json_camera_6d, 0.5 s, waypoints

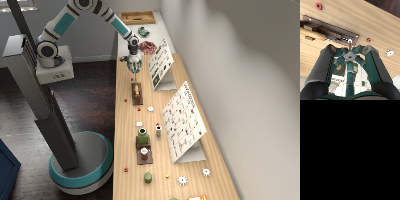R -116 -231 1595, 1 74 67, 48 -59 65, 29, tips 0 -22 146, 22 -7 146, 13 19 146, -13 18 146, -22 -7 146. Base. Camera 1059, -2 -74 -67
{"arm": {"position": [-0.116, -0.231, 1.595], "rotation": [-0.877, -0.313, 0.364, 0.480, -0.594, 0.645], "gripper": 0.029, "thumb": [0.000, -0.022, 0.146], "index": [0.022, -0.007, 0.146], "middle": [0.013, 0.019, 0.146], "ring": [-0.013, 0.018, 0.146], "little": [-0.022, -0.007, 0.146]}, "base": [0.000, 0.000, 0.000]}

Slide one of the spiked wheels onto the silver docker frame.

{"arm": {"position": [-0.116, -0.192, 1.629], "rotation": [-0.877, -0.313, 0.364, 0.480, -0.594, 0.645], "gripper": 0.014, "thumb": [0.000, -0.011, 0.140], "index": [0.005, -0.002, 0.137], "middle": [0.004, 0.004, 0.137], "ring": [-0.004, 0.006, 0.138], "little": [-0.006, -0.003, 0.137]}, "base": [0.000, 0.000, 0.000]}
